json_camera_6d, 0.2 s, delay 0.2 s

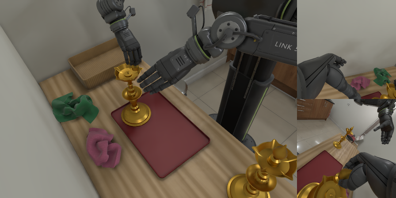R -51 -145 804, 7 67 74, 56 58 -59, 25, tips 12 18 104, 17 55 105, 3 55 105, -10 49 102, -23 50 91. L 19 -69 564, -37 17 92, 75 -53 40, 81, tips 13 10 103, 18 -89 104, 3 -90 105, -11 -90 102, -24 -88 86. Base. Camera 1696, -8 -66 -75
{"right": {"position": [-0.051, -0.145, 0.804], "rotation": [0.825, -0.454, 0.336, 0.560, 0.582, -0.589], "gripper": 0.025, "thumb": [0.012, 0.018, 0.104], "index": [0.017, 0.055, 0.105], "middle": [0.003, 0.055, 0.105], "ring": [-0.010, 0.049, 0.102], "little": [-0.023, 0.050, 0.091]}, "left": {"position": [0.019, -0.069, 0.564], "rotation": [-0.555, -0.829, -0.070, 0.747, -0.534, 0.396], "gripper": 0.081, "thumb": [0.013, 0.010, 0.103], "index": [0.018, -0.089, 0.104], "middle": [0.003, -0.090, 0.105], "ring": [-0.011, -0.090, 0.102], "little": [-0.024, -0.088, 0.086]}, "base": [0.000, 0.000, 0.000]}

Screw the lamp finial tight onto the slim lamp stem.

{"right": {"position": [-0.087, -0.147, 0.828], "rotation": [0.756, -0.519, 0.399, 0.650, 0.526, -0.549], "gripper": 0.009, "thumb": [0.013, 0.036, 0.100], "index": [0.017, 0.044, 0.102], "middle": [0.003, 0.049, 0.103], "ring": [-0.010, 0.049, 0.102], "little": [-0.023, 0.050, 0.091]}, "left": {"position": [0.019, -0.069, 0.564], "rotation": [-0.555, -0.829, -0.069, 0.747, -0.534, 0.396], "gripper": 0.081, "thumb": [0.013, 0.010, 0.103], "index": [0.018, -0.089, 0.104], "middle": [0.003, -0.089, 0.105], "ring": [-0.011, -0.090, 0.102], "little": [-0.024, -0.088, 0.086]}, "base": [0.000, 0.000, 0.000]}
